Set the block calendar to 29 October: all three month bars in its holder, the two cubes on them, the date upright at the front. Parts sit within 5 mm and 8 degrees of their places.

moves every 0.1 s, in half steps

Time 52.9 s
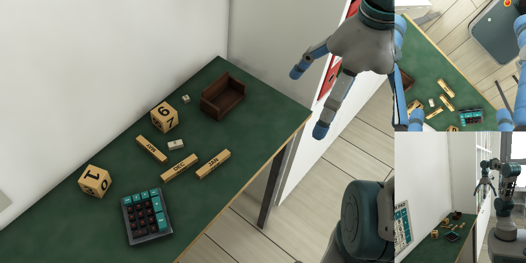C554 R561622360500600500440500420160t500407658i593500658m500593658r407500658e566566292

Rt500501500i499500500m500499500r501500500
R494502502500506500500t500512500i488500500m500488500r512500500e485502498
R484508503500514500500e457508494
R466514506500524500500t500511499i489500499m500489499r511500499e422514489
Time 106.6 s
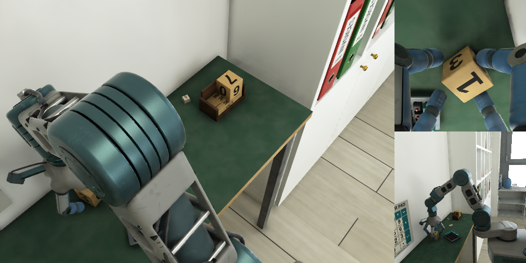C554 R439678346501600506539494592063t500459658i540500657m500541657r460500658e482571303

R498492486484500503500
R500496492490500501500
hold
R500500500
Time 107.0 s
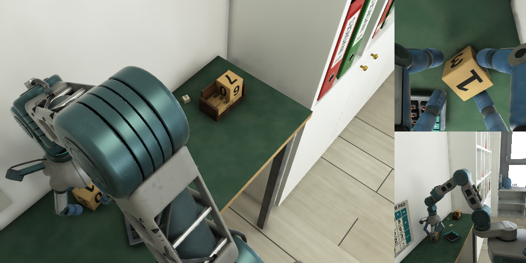C554 R439678345500600500539500592063t500459658i541500657m500541657r460500658e483571305

hold
hold
R499500502500504500500
R497500505500510500500
R498500507500512500500
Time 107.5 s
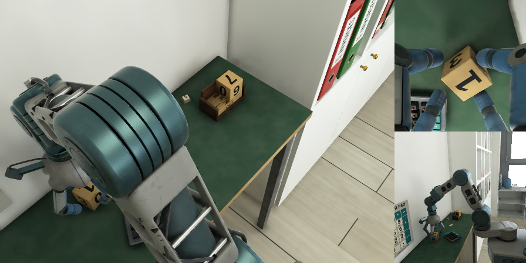C554 R439678345500600500542500591063t500459658i541500657m500541657r460500658e482571306

R498500509500512500500
R498500509500512500500
R498500507500512500500
R499500504
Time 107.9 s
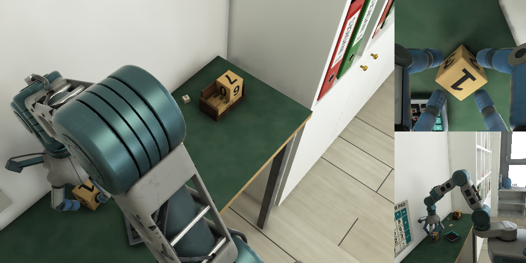C554 R438678347500600499550500587063t500459658i541500657m500541657r460500658e482572307

hold
hold
Rt500482501i496500501r504500501
Rt500481502
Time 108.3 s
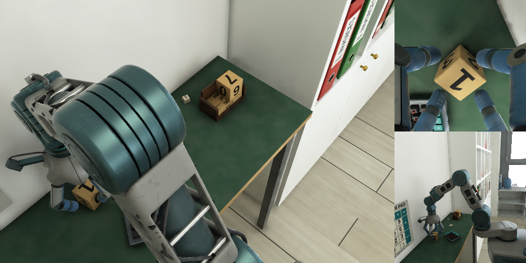C554 R438678347500600500550500586072t500449659i539500658m500541657r461500658e482572307

Rt500480501i496500501r504500501
Rt500480499i495500501r505500501
Rt500482498i495500500r506500500
Rt500486499i494500500r507500500
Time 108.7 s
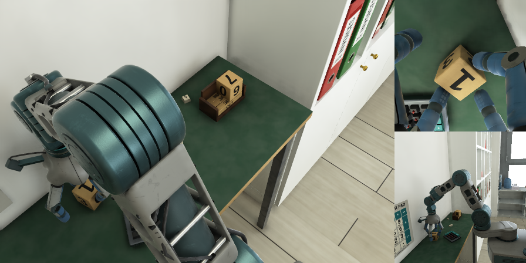C554 R438678347500600500550500586097t500425658i534500659m500541657r467500659e482572307

Rt500491500i493500500r507500499
Rt500493500i493500500r508500499
Rt500492499i492500499r508500498
Rt500492499i491500498
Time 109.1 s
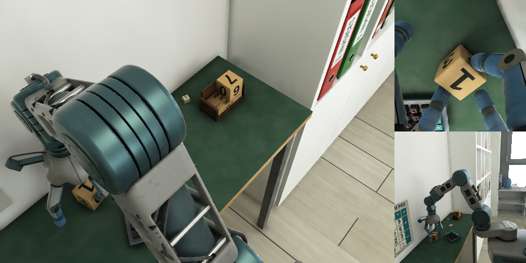C554 R438677347500600500550500586107t500414658i532500660m500541657r469500660e482572307

Rt500492499
Rt500493499
Rt500492498
hold
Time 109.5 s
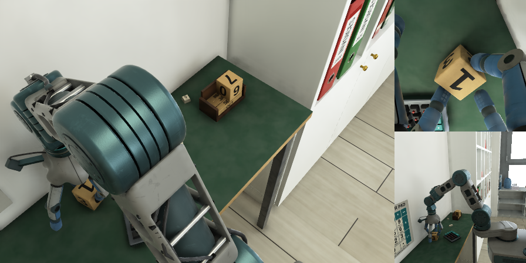C554 R438677347500600500550500586118t500404656i531500660m500541657r469500660e482572307

hold
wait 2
R500494500
R500484500
R503466503502496501500
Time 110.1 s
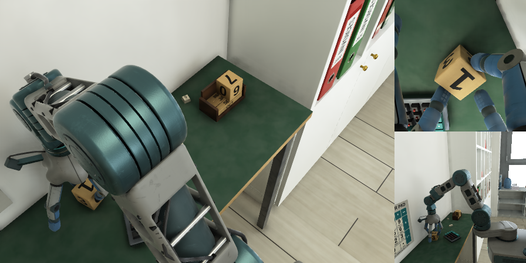C554 R438676347500600500550500586119t500402655i531500660m500541657r469500660e482571306

R510450505502488501500
R525444516502476499500
R544450529502464499500
R562462541504450501500
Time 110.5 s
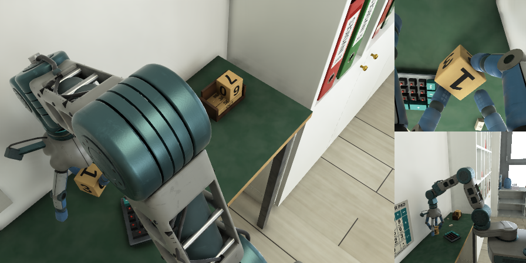C554 R444666350499600502535499594119t500402655i531500660m500541657r469500660e489568303

R569472545506436500500
R572480546508428498500
R572484546508426498500
R572486546508426498500
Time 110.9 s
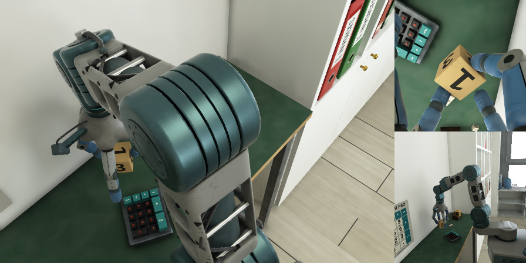C554 R459661360497600506486493599119t500402655i531500660m500541657r469500660e500565304

R574486547507426496500
R574488547509424493500
R572488546510424493500
R572488546510426493500
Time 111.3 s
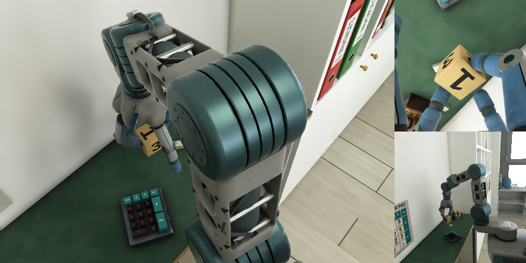C554 R474658370496599511435489575119t500402655i531500660m500541657r469500660e510564305

R572490546510426493500
R572490548510426493500e532500510
R572490546510426491500
R572488546511428488500
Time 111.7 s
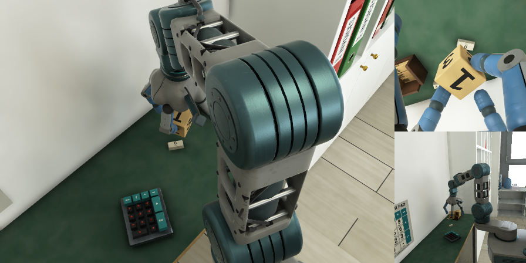C554 R489656380494599515405489530119t500402655i531500660m500541657r469500660e517564307

R574488547511428488500
R574488547511426488500
R572488546513426488500
R572490546513430488500
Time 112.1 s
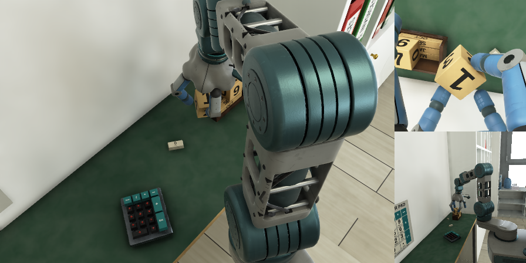C554 R505654390493598520403498476119t500402655i531500660m500541657r469500660e525564311

R568494549513432486500
R552510543511438487500
R522532531509450489500
R500538521509464493500
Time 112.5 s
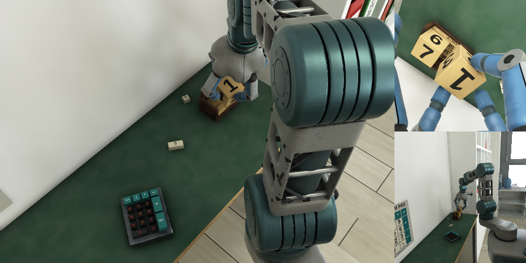C554 R516656398491597524423509436119t500402655i531500660m500541657r469500660e531564317

R493528510505478496500
R497514503503488497500
hold
hold
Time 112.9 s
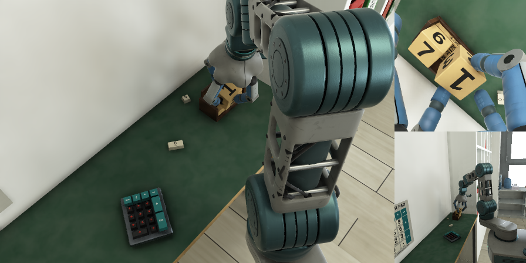C554 R515660400491596525431512428119t500402655i531500660m500541657r469500660e531564320

R498500501
hold
hold
R495502504
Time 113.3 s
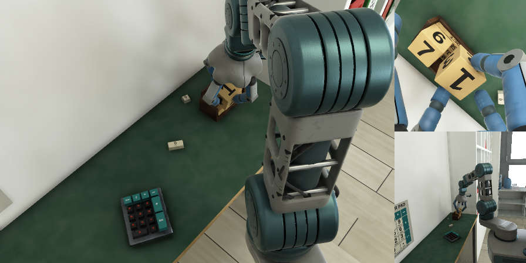C554 R515660400491596526431512428119t500402655i531500660m500541657r469500660e531564320

R488504510502500499500
R484508517
R483510521
R488512524
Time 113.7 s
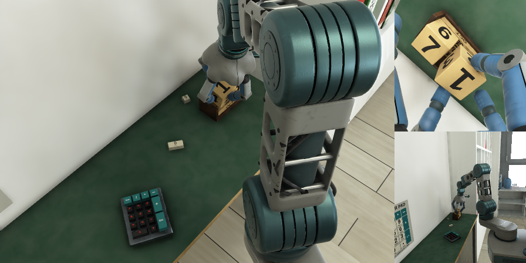C554 R511662404491596526431513428119t500402655i531500660m500541657r469500660e529565324

R492512523
R496514516500500500500
R498516507498500501500
R499520504495500506500
